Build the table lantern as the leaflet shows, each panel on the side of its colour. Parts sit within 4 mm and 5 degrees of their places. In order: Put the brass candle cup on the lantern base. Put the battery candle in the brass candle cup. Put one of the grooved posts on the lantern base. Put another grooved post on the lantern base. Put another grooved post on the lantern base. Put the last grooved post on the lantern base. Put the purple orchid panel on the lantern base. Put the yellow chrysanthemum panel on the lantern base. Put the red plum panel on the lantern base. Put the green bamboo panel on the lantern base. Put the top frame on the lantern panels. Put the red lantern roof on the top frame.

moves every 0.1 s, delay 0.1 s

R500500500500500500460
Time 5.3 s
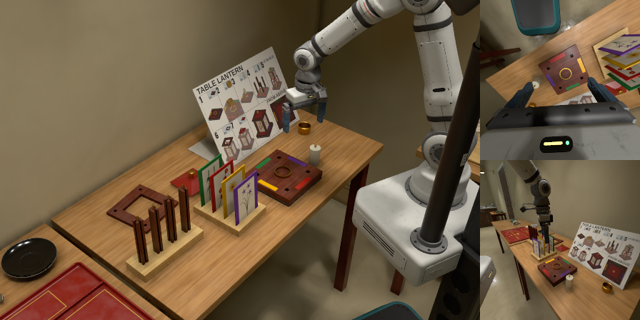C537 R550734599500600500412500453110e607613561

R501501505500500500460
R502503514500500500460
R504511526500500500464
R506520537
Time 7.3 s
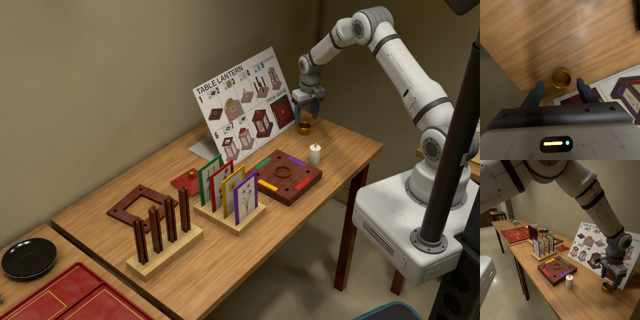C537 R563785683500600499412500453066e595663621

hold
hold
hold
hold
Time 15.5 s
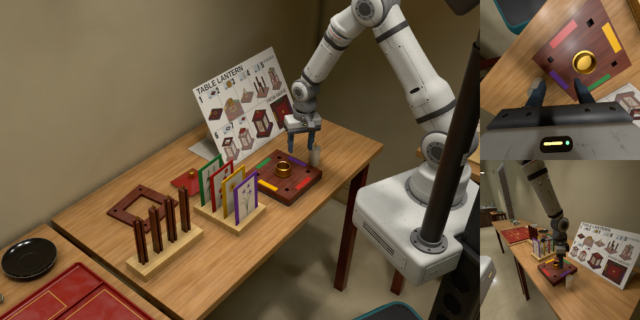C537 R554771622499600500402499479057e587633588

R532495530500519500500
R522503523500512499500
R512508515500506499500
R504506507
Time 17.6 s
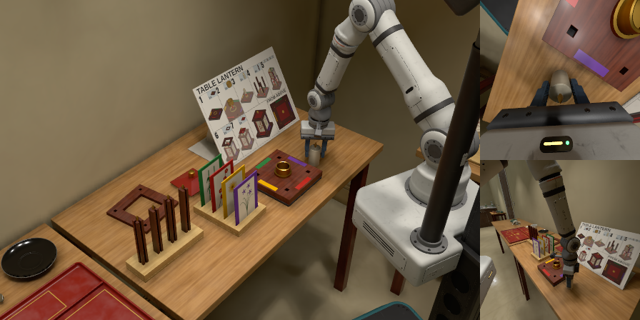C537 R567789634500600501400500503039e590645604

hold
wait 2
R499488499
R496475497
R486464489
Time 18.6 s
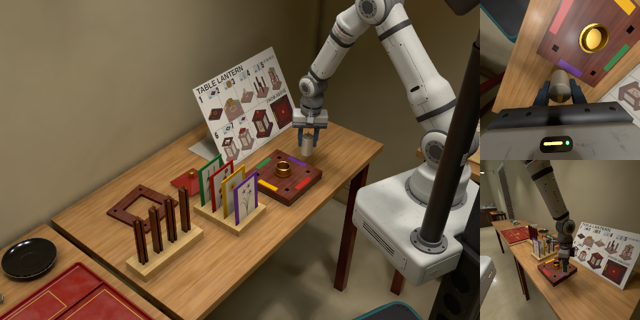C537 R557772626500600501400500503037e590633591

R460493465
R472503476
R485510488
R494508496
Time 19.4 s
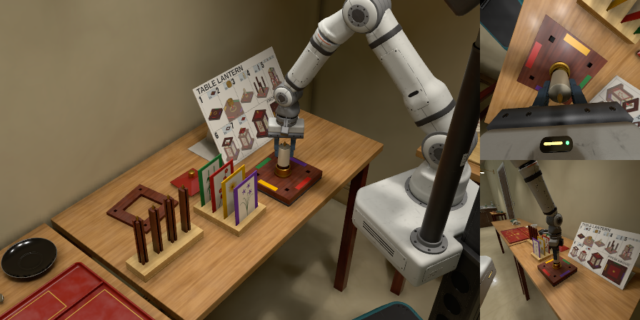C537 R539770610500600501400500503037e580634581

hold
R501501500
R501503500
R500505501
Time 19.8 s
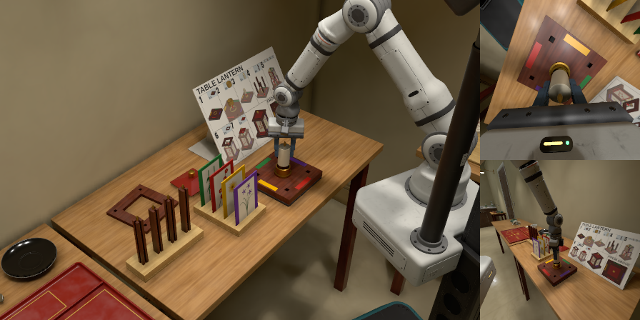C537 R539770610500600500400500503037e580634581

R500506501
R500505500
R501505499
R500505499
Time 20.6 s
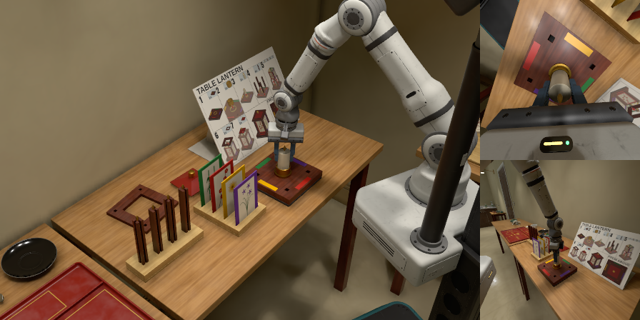C537 R539775611500600500400500503037e578637583

R500506500
R500505500
R500504500
R501505500
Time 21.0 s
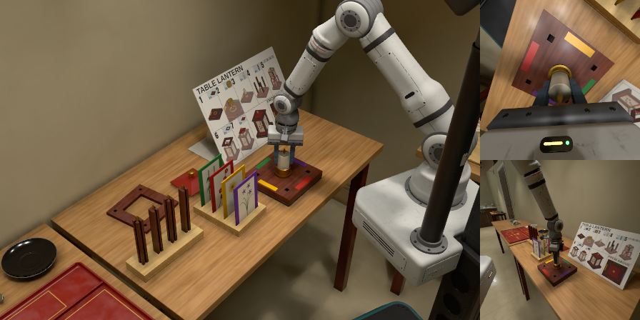C537 R539778611500600500400500503037e577639584

R501506500
R500504500
R500500500
hold
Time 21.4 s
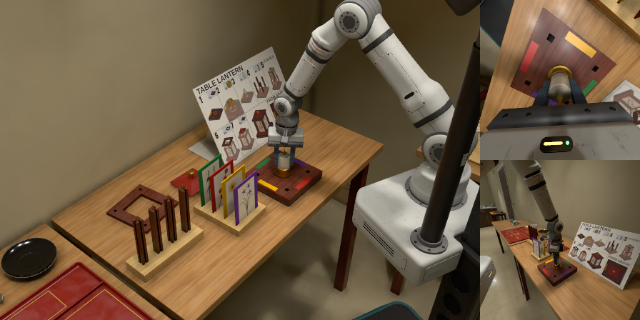C537 R539779611500600500400500503037e576640584

hold
hold
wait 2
R500500500500500500513
hold
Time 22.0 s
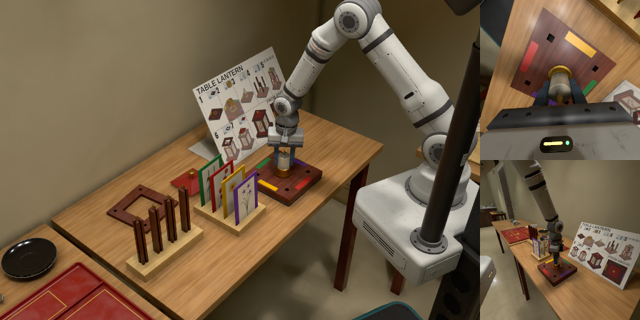C537 R539779611500600500400500503037e576640584

hold
hold
hold
hold
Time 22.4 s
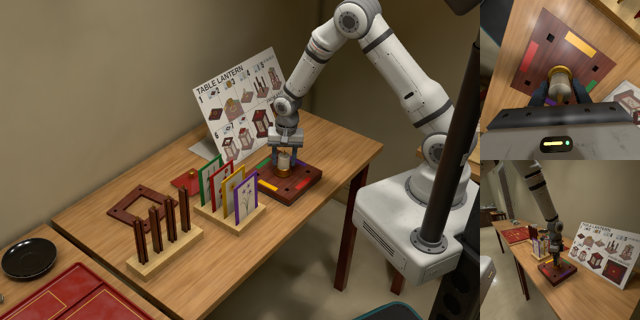C537 R539779611500600500400500503050e576640584

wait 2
R500489499
R500477499
R500466500
R499461499500500500486
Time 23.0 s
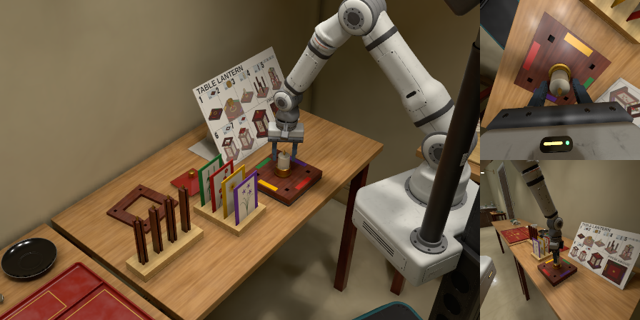C537 R539773610500600500400500503050e578637583

R494464493500501500500
R486471485500502500500
R473477474500505500500
R462481465500509500500
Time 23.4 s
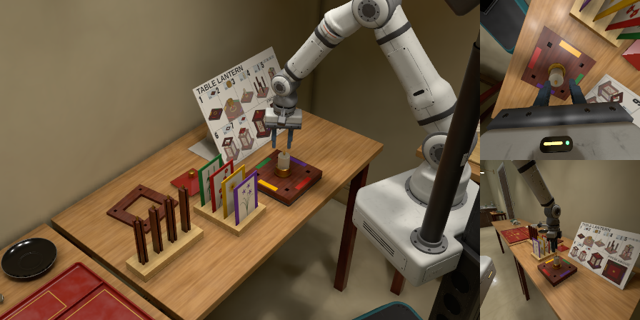C537 R534758606500600500400499506036e585628576

R456484460500511500500
R454486460499512500500
R454487460499513500500
R453488460500513500500
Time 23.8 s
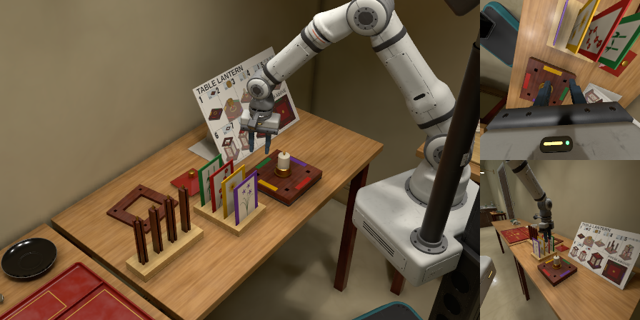C537 R515751589500600500403500523036e579629565

R452488460500514500500
R452488460499514500500
R453488461499514500500
R454489460500513501500
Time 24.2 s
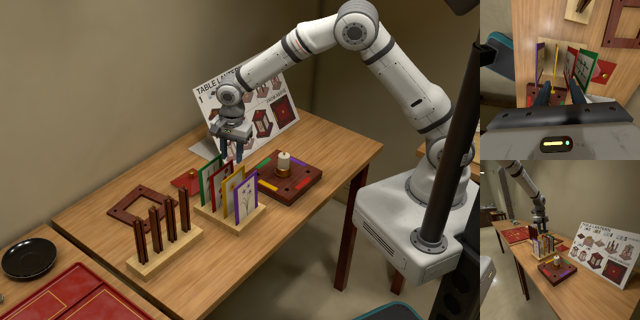C537 R495746572501600500409501542036e570634557

R453490459500513501500
R454491459500512500500
R457494462500511500500
R462497465499509501500
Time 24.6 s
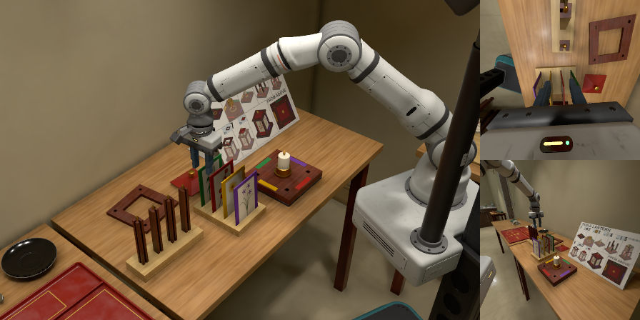C537 R475742554501600501419500559036e560643548

R473501473499506501500
R483505483
R492504493
R497501498
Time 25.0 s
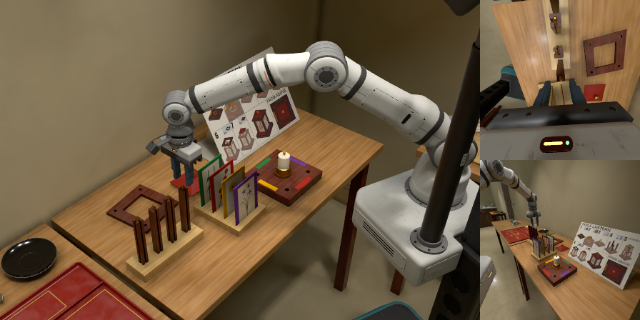C537 R464743544501600500424500565036e552654543

R500500500
hold
R500502500
R501509501
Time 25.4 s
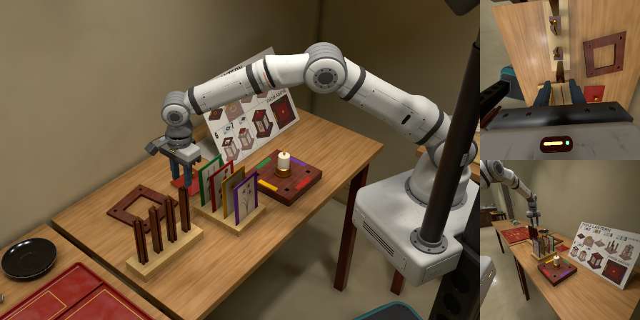C537 R464743544500600500423500564036e551654543

R502519502
R501528502
R500531501
R500527500
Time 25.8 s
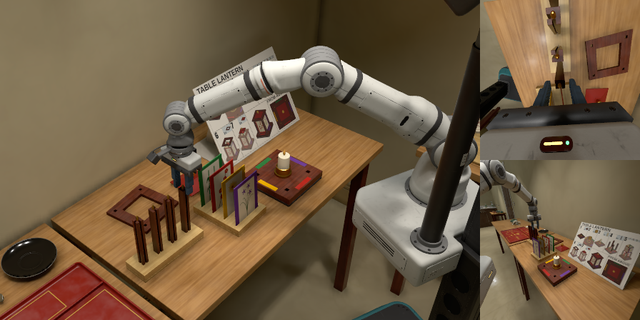C537 R464752544500600500423500564036e550657543

R500519500
R500510500
hold
hold
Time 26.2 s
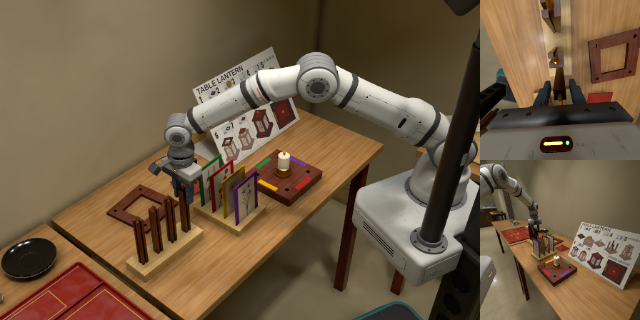C537 R464760544500600500423500564036e548661543

R500499500501500500473
hold
hold
hold
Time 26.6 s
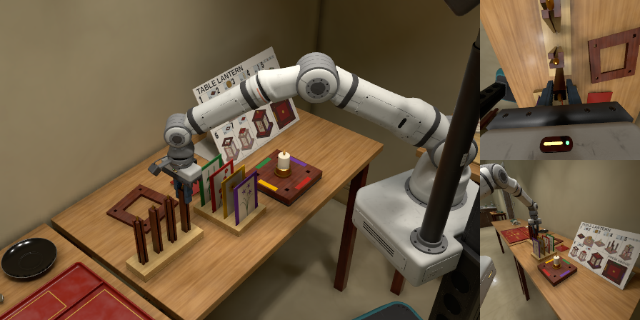C537 R464759544500600501423500564021e548661543

hold
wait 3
R500490500
R500480501
R499475507
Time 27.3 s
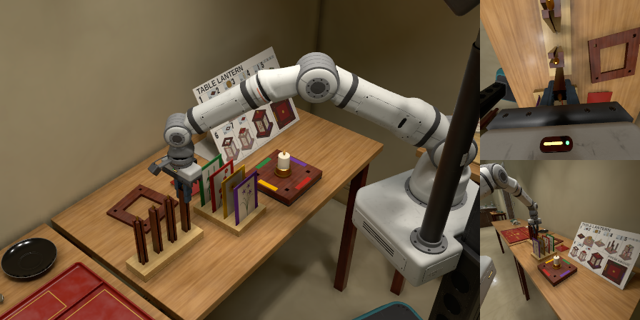C537 R464758544500600501423500564020e548660543

R497476516
R494477533
R493479549
R498483559
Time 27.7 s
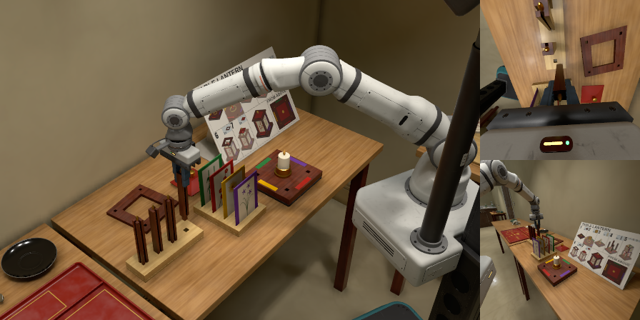C537 R462748552500600501423500564020e550658546

R505487563
R514491562
R523494560500499500500
R533496556
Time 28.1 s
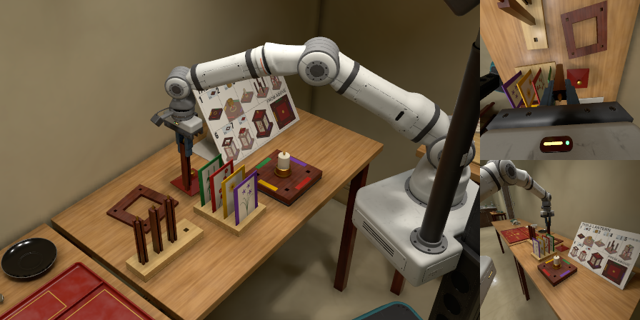C537 R464742578500600500423500564020e551658559

R541497550
R550498542
R556500533
R560503524500500499500
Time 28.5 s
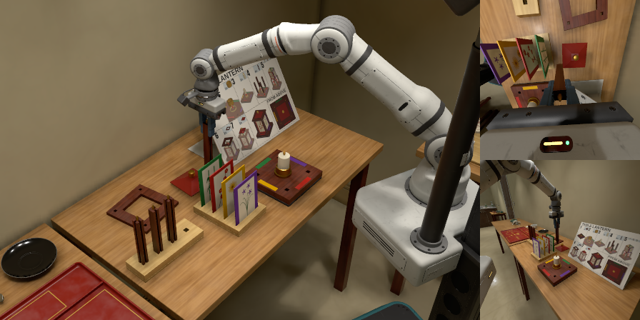C537 R481741600500600500423500564020e562647570

R562507516
R559511508
R552514503
R535517500
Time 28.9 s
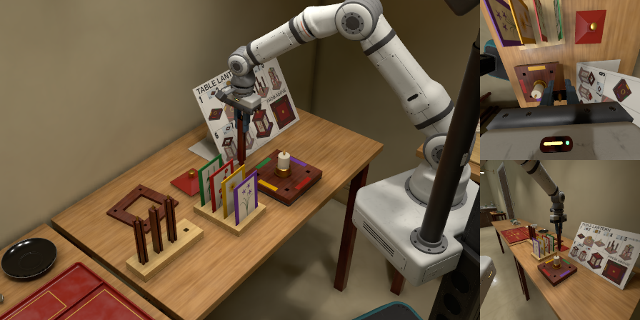C537 R507744608500600500423500564020e576634573

R518517499
R506510499
hold
R500499500
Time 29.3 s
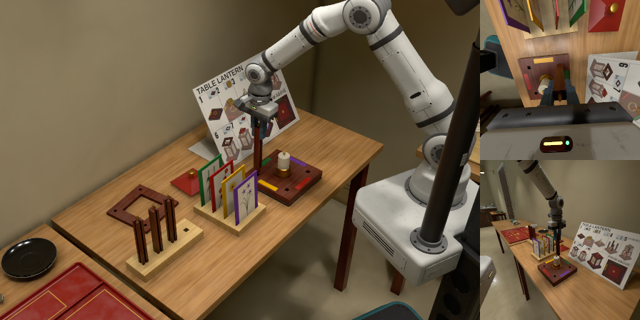C537 R517750608501600500423501564020e579632574

hold
R500500500
R500502500
R501504500
